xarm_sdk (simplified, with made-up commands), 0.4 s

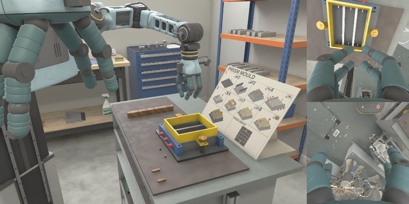R 424 -200 453, 0 0 -100, 0 100 0, 112, tips 19 -66 131, 19 66 131, -19 66 131, -19 -66 131. L 359 416 242, 0 0 -100, 80 -60 0, 14, tips 19 15 131, 19 -15 131, -19 -15 131, -19 15 131. Base. Camera 631 -369 539, -44 82 -37, 89 46 -3
right.set_servo_cartesian([424.4, -199.6, 452.6, -180.0, 0.1, 179.9])
right.set_gripper_position(850)
right.move_thumb(18.6, -65.9, 131.2)
right.move_index(18.6, 65.7, 131.2)
right.move_middle(-18.6, 65.7, 131.2)
right.move_ring(-18.6, -65.7, 131.2)
left.set_servo_cartesian([359.2, 415.7, 242.2, -180.0, 0.1, 53.4])
left.set_gripper_position(108)
left.move_thumb(19.0, 14.9, 131.4)
left.move_index(18.6, -15.5, 131.1)
left.move_middle(-18.6, -15.5, 131.1)
left.move_ring(-18.6, 14.8, 131.0)
base.move(0.0, 0.0, 0.0)

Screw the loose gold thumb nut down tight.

finish()
